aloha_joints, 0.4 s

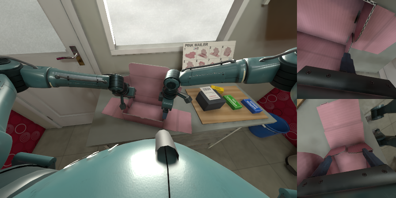R joints 97 18 -114 98 90 -67 -4, 435 -43 91, 6 0 -100, -99 12 -6, 96. L joints 88 45 -110 111 52 -62 79, 502 180 87, 47 -1 -88, 2 100 -1, 0. Torso joints 430. Base. Head 7 49. Camera 103 10 536, 66 9 -75, 13 -99 0
[1.543, 0.794, -1.925, 1.942, 0.900, -1.074, 1.372, 0.00, 1.685, 0.323, -1.992, 1.719, 1.567, -1.166, -0.063, 0.87, 0.430, 0.000, 0.000, 0.000, 0.130, 0.849]

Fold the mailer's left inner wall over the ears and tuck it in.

[1.517, 0.774, -1.940, 1.897, 0.906, -1.050, 1.357, 0.00, 1.638, 0.314, -1.987, 1.638, 1.606, -1.166, -0.151, 0.87, 0.429, 0.000, 0.000, 0.000, 0.132, 0.849]
